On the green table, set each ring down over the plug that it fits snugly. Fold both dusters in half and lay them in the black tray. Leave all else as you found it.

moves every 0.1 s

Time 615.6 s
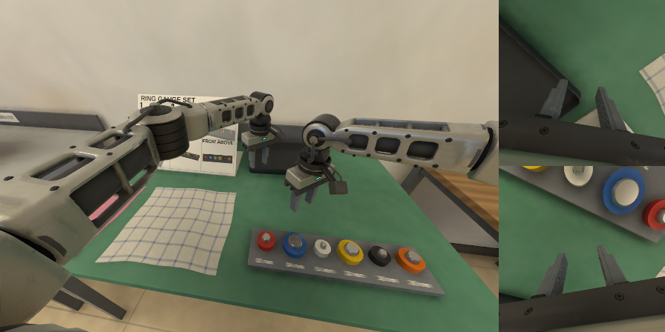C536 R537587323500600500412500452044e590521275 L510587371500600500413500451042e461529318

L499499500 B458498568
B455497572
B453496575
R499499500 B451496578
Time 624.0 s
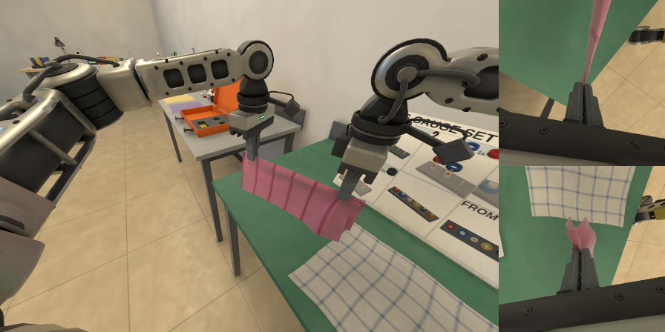C536 R548558303500600500441500419002e605509261 L503558337500600501440501420002e436514316

R504499492 L496499482498493500500
R501500498499498499500 L499500494
hold
R500500500500500500500
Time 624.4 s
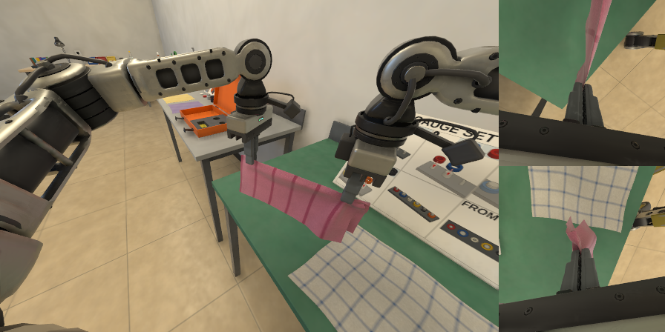C536 R549558302500600499444500417002e606509259 L503558334500600500444500417002e434514316

hold
hold
hold
hold
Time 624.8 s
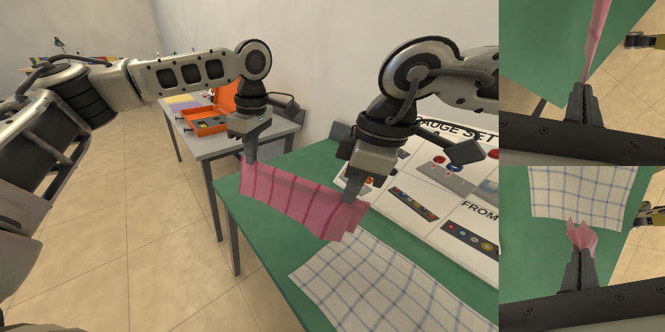C536 R549558302500600500444500417002e606509259 L503558334500600500444500417002e434514316

hold
L500500499
hold
hold
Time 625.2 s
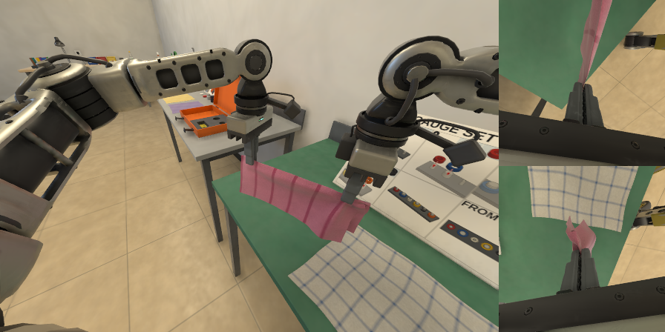C536 R549558302500600500444500417002e606509259 L503558334500600500444500417002e434514316

hold
hold
hold
hold
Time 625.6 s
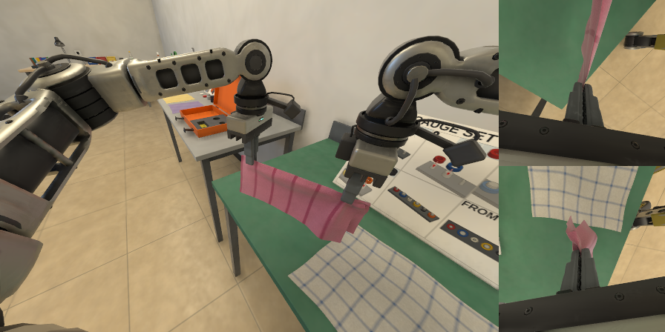C536 R549558302500600500444500417002e606509259 L503558334500600500444500417002e434514316

hold
hold
B498500501
B494500503
